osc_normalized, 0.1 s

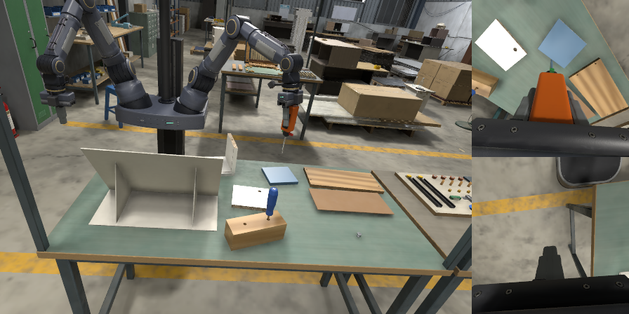R 408 -330 182, 0 1 -100, 0 100 1, 0. L 449 595 290, 15 15 -98, -71 71 -1, 42. Base. Camera 1463 326 682, -87 6 -49, 1 99 11

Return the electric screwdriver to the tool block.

[0.005, 0.002, -0.001, 0.000, 0.000, 0.000, 1.00, 0.005, 0.002, -0.003, 0.000, 0.000, 0.000, 0.42, 0.050, 0.059, -0.059]
